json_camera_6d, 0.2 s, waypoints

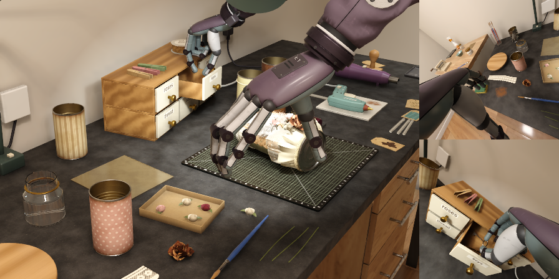R -23 -177 1436, -14 87 47, -90 -31 30, 3, tips 15 28 140, 15 56 141, 7 35 79, -9 32 70, -22 32 62. L 84 24 761, -2 91 42, 98 -6 17, 114, tips 15 24 137, 21 -109 141, 4 -109 141, -13 -110 136, -28 -111 118. Camera 583, 2 -91 -42
{"right": {"position": [-0.023, -0.177, 1.436], "rotation": [-0.401, 0.382, -0.832, -0.905, -0.308, 0.295], "gripper": 0.003, "thumb": [0.015, 0.028, 0.140], "index": [0.015, 0.056, 0.141], "middle": [0.007, 0.035, 0.079], "ring": [-0.009, 0.032, 0.070], "little": [-0.022, 0.032, 0.062]}, "left": {"position": [0.084, 0.024, 0.761], "rotation": [-0.176, -0.420, 0.890, 0.984, -0.059, 0.167], "gripper": 0.114, "thumb": [0.015, 0.024, 0.137], "index": [0.021, -0.109, 0.141], "middle": [0.004, -0.109, 0.141], "ring": [-0.013, -0.110, 0.136], "little": [-0.028, -0.111, 0.118]}}

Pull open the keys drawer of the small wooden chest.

{"right": {"position": [-0.022, -0.176, 1.435], "rotation": [-0.402, 0.382, -0.832, -0.905, -0.308, 0.295], "gripper": 0.022, "thumb": [0.015, 0.011, 0.140], "index": [0.015, 0.073, 0.141], "middle": [0.006, 0.035, 0.079], "ring": [-0.009, 0.032, 0.070], "little": [-0.022, 0.032, 0.062]}, "left": {"position": [0.084, 0.024, 0.761], "rotation": [-0.177, -0.420, 0.890, 0.984, -0.058, 0.168], "gripper": 0.114, "thumb": [0.015, 0.024, 0.137], "index": [0.021, -0.109, 0.141], "middle": [0.004, -0.109, 0.141], "ring": [-0.013, -0.110, 0.136], "little": [-0.028, -0.111, 0.118]}}
